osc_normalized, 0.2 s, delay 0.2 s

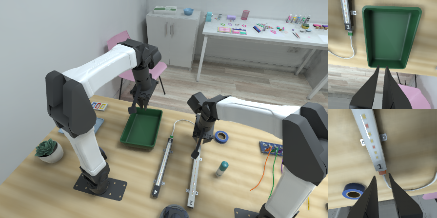R 315 -61 41, 29 -1 -96, 7 100 1, 27. L 341 196 175, 17 -2 -98, 13 99 0, 13. Camera -82 17 646, 67 15 -73, 21 -98 0

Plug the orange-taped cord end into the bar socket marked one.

[0.004, -0.114, 0.187, -0.003, 0.084, 0.101, 0.28, 0.000, 0.000, 0.000, 0.000, 0.000, 0.000, 0.64]
